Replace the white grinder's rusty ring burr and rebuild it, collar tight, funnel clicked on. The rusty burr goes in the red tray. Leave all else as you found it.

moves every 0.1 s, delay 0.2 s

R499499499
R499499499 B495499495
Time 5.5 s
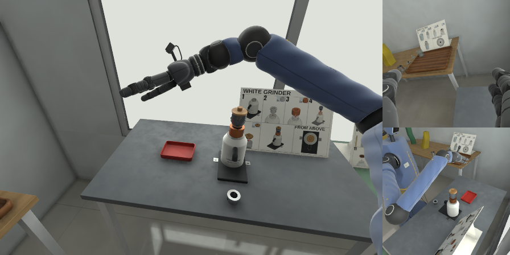C533 R460554373409536481497540592152t500408677i515590678m485590678e635567357

B482497484
B467494471
B456492462
B453492459
B459493464
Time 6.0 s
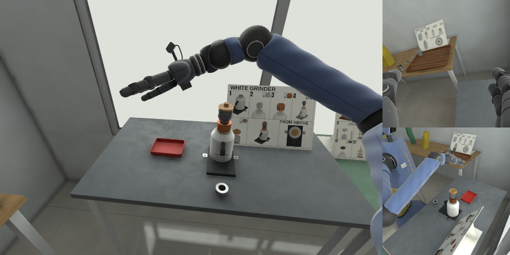C533 R461554372409536481497540592152t500408677i515590678m485590678e633566359

B472495474
B487498488
hold
hold
hold
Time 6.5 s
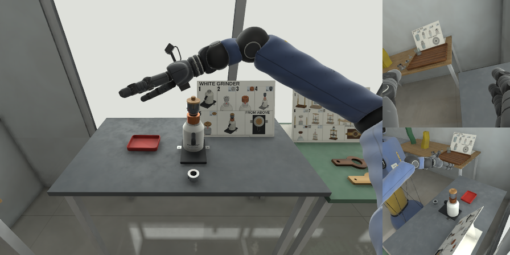C532 R459555374409536481497540592152t500408677i515590678m485590678e634567358

hold
hold
hold
hold
hold
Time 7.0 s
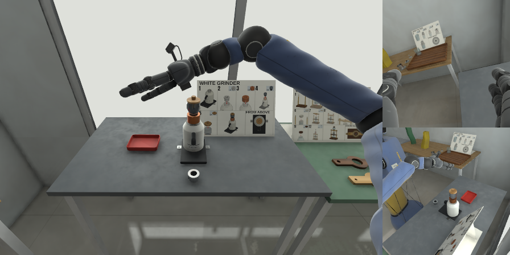C533 R460554373409536481497540592152t500408677i515590678m485590678e635567357

hold
R500497505498499497500t500505500i500495500m500495500
R500496514495498494500t500512500i500488500m500488500
R500494521493498490500
R501491524492498486500t500510499i500490499m500490499
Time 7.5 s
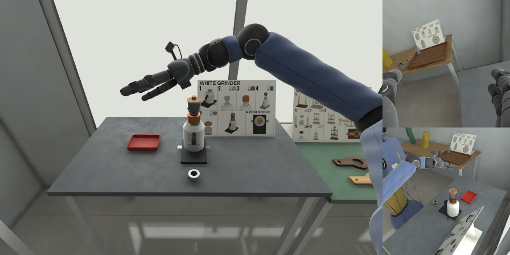C533 R460554375410538479497542591152t500411677i515587679m485587679e634566358

R503488526493500484500t500508499i500489499m500489499
R505487528496502483500t500507500i500489500m500489500
R508488528499504482500t500506500i500488500m500488500
R509489526501506482500t500506500i500487500m500487500
R509492523503508482500t500507500i500488500m500488500e482447500
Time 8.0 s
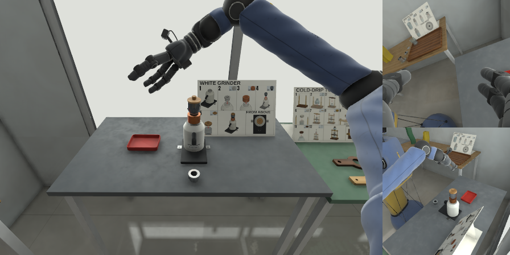C533 R463550391424559474511552585117t500427677i515567678m485567678e619545366

R511495522505509483500t500508500i500495500m500495500e488445494
R513497520506510484500t500509500i500497500m500497500e494449490
R515500519507512486500t500509500e497453487
R516501517508513487500t500501500i500495500m500495500e500460486
R517501516508514489500t500510501i500488500m500488500e502464485
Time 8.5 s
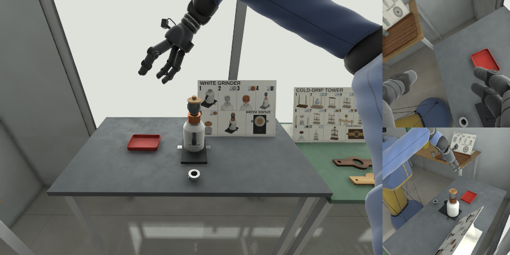C533 R470549404440579490538539584095t500439677i515557678m485557678e613519363

R517500515509514491500t500499500i500499500m500499500e506468484
R518500513510514492500t500511500i500495500m500495500e509472483
R520499512510515494500t500499499i500506500m500506500e511474481
R521498511511515495500e513478481
R522498510511515496500e513486485
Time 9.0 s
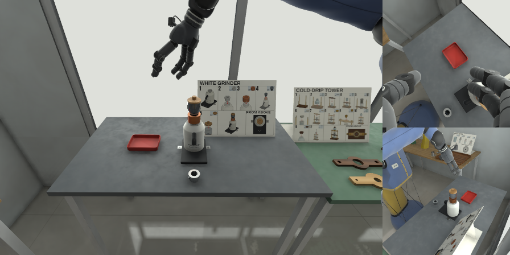C533 R481550413454587517564519575081t500447677i515551678m485551678e617502354

R523501510510515496500e512493489
R523507509509516497500e512489486
R523513508508516497500e510489487
R522519506507517498500e507497493
R521527505505517498500e504498496
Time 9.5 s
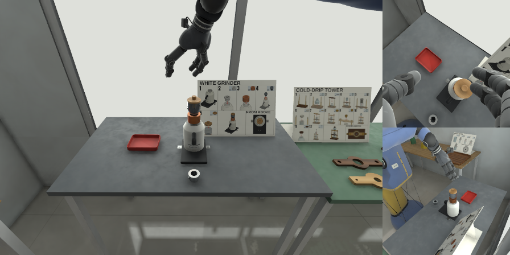C533 R494553420467584543583504556090t500443676i515555678m485555678e622494346

R519534503503517499500e500494496
R517534500502516499500e498497500
R513529498501512499500
R509521498501508500500
R504510499501505500500
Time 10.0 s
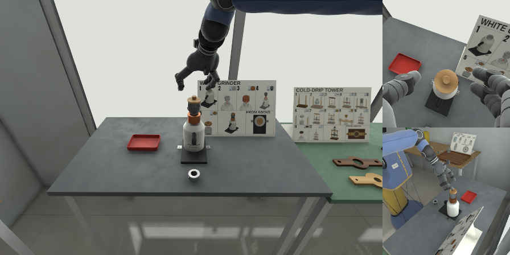C533 R505570423483582554595500530090t500443676i515555678m485555678e622493345

R501502498
hold
hold
hold
hold
R498498498
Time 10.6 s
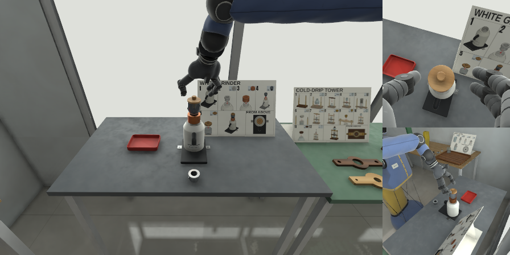C533 R506573422485582556597500526090t500443676i515555678m485555678e622494346

R498497497
hold
hold
hold
R494508501t500506500i500495500m500495500
R489517503
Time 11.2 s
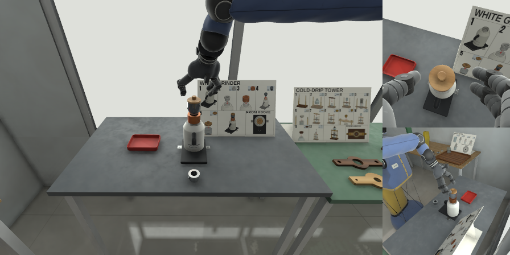C533 R506572422485582556597500526090t500443676i515555678m485555678e622494346

R490524502i500495500m500495500
R496525500t500506500i500495500m500495500e499511507
R499523498500500500500t500501500i500499500m500499500
R500519498
R499511499
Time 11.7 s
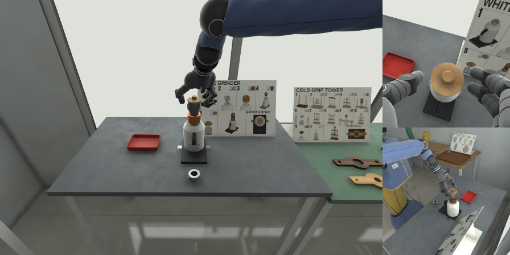C533 R503583423486582556597500526076t500450676i515549678m485549678e619497350

R499503499
hold
hold
R500499499t500508500i500492500m500492500
Rt500512500i500488500m500488500
Rt500512500i500488500m500488500
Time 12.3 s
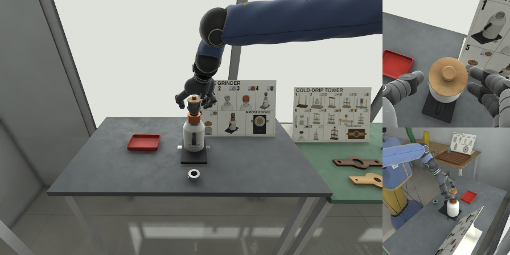C533 R503588423485582556597500526077t500450676i515549678m485549678e619499351

R499499499t500512500i500488500m500488500
Rt500502500i500498500m500498500
Rt500509498i500493499m500492499
Rt500519494i500486496m500485496
R499498499t500525492i500481495m500480495
R499492498
R500485498t500525492i500480495m500479495
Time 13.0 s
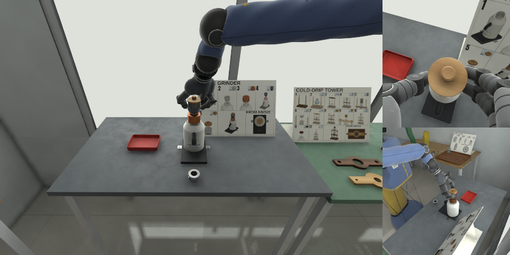C533 R503588423485582556597500526050t500464676i515536678m485537678e619500352

R504477497
R511474496499501501500
R528483492499503501500e526501484
R543499488500504500500e536510481
R548513487500504499500e540519482
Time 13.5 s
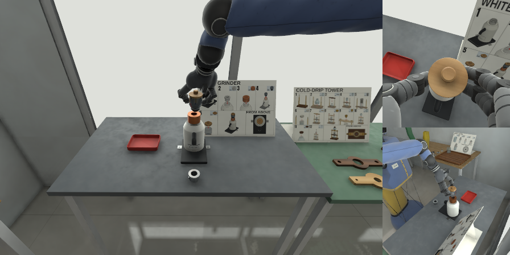C533 R505580423485582555597500525049t500464676i515535678m485536678e622497349

R546524487499504499500e538524484
R541532489499504500500e534527486
R536537489500505500500e530529489
R531542490499505499500e524529493
R526545492499504499500e520529495
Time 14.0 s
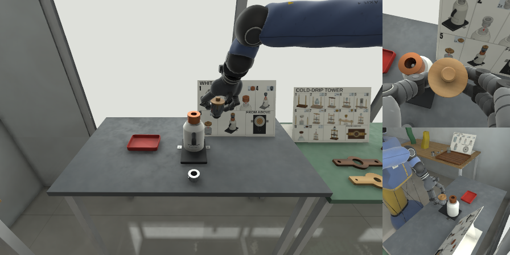C533 R531591417489582556598501517049t500464676i515535678m485536678e643509338

R521549494500504499500e515528499
R516550495500505500500e510526502
R510550495500505500500e504524506
R505547496500504500500e501523508
R502536498e499517507
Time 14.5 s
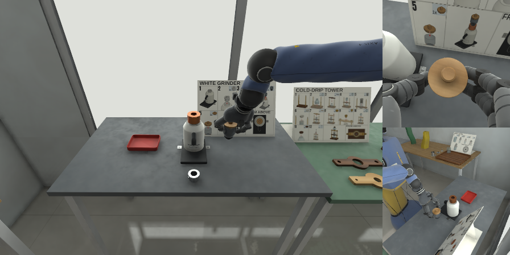C533 R543618414495583556600501509049t500464676i515535678m485536678e649522339

R500524499500501500500
R500514498
R500509498
R499504499
hold
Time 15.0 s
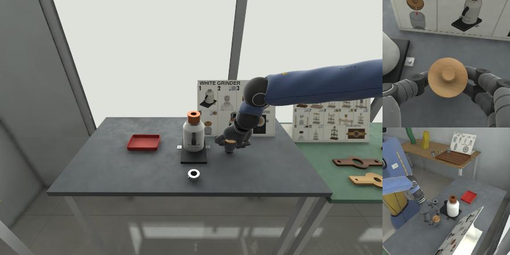C533 R544633413497583555600500506049t500464676i515535678m485536678e647527342

hold
R499499499
R499499499500500500500
hold
R499499499
R499498499500500500500
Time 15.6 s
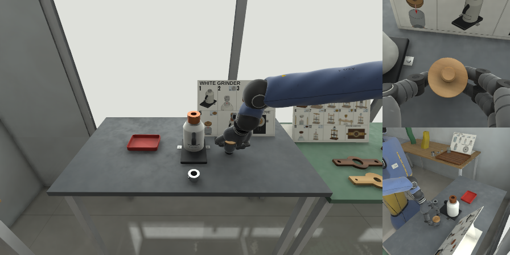C533 R544634413497583556600500506049t500465676i515535678m485536678e647528343

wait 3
Rt500523493i500481495m500480495
R500500499t500511497i500491498m500490498
R500501498500500501500t500499500i500500501m500500501
Rt500498500i500502500m500502500
R499499499500500500500t500498500i500503500m500503500
R499490499t500497500i500504500m500504500
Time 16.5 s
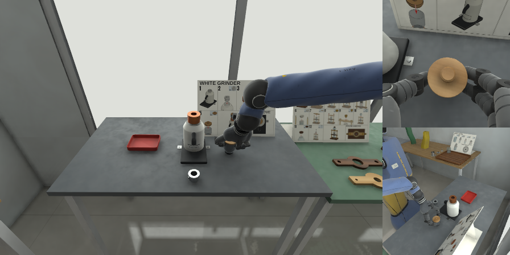C533 R545634413496583556600501505052t500463676i515536678m485537678e648528342

R499478499t500491500i500509500m500509500
R500465499t500489501i500510500m500510500
R499459499499502501500e502483492
R492459501495516509500m500504500e493478499
R484463504490530518500e483479507
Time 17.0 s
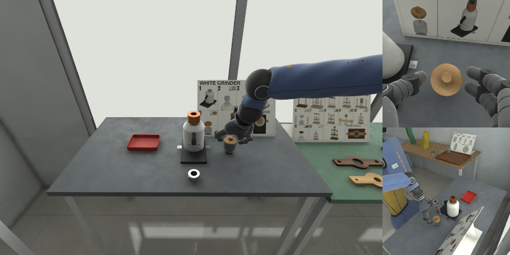C533 R544622413496583555600501505073t500452677i515547678m485547678e649523339

R477468507487538521500e475480514
R473470509486542520500e469480518
R471473508487543518500e465482520
R470475508487543517500e464481518
R469476508487543515500e458464512
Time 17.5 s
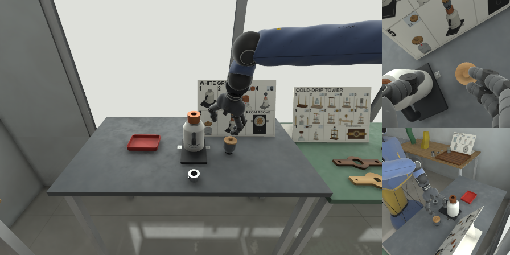C533 R533605416498592538574527438076t500450677i515548678m485548678e635511346

R469477508488542512500e453453506
R468477508489542510500e452460506
R468480508488543509500e454474510
R469483510488543507500e453481512
R469486510489542505500e453487513
